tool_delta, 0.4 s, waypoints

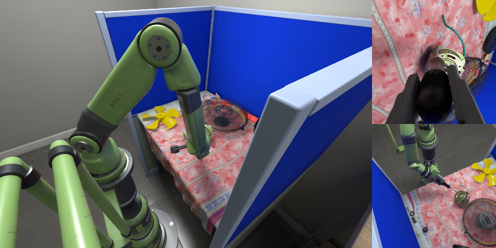R 38 503 465, 2 72 69, -52 -58 62, 31. Camera 645, 0 65 76, 100 0 0

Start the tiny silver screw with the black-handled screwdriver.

R498505501494503597470
